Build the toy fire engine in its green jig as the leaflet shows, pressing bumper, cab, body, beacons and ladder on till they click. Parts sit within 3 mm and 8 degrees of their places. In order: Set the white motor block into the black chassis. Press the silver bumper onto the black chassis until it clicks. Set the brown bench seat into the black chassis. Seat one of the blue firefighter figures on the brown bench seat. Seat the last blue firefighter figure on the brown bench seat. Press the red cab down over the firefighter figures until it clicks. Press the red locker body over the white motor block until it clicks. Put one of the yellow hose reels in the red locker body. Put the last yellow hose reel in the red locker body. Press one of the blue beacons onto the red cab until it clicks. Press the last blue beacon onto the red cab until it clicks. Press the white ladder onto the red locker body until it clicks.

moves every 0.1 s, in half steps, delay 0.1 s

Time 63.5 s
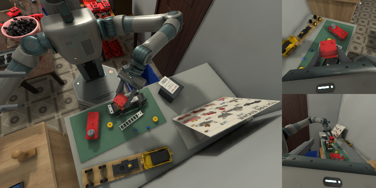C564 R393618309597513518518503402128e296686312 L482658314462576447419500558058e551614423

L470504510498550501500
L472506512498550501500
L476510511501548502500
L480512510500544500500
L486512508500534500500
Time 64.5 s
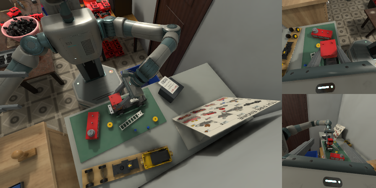C564 R393618309597513518518503402128e296686312 L475662316441575471456500590058e551626412

hold
L501502502
L501510502
L501530502
L501548502
L501558502
L501558502e506530498
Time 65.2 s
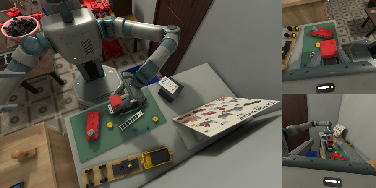C564 R393618309597513518518503402128e296686312 L475667316441576471456500590058e552629412

L501550502e504522499
L499538502e501514498
L499532502
L499528502
L501514502
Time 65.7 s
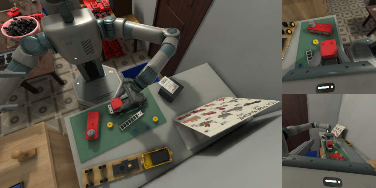C564 R393618309597513518518503402128e296686312 L475677316441575471456500590058e552632412

L501502504
hold
hold
hold
hold
L501500502500500500514
